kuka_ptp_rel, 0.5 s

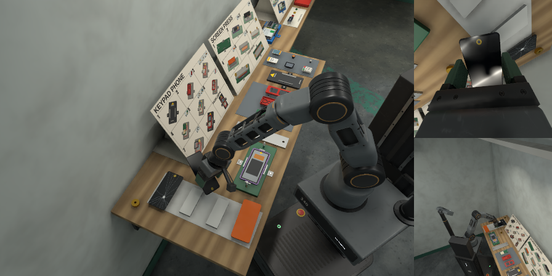R joints 38 26 114 11 23 33, 438 -279 88, 28 -13 -95, 95 18 26, 69. Torso joints 513. Base. Camera 701 209 1035, -29 -54 -79, -86 50 -2

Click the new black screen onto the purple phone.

PTP_REL {A1 5.55, A2 -5.67, A3 8.08, A4 -23.02, A5 1.70, A6 -36.06}
GRIP(62.6)
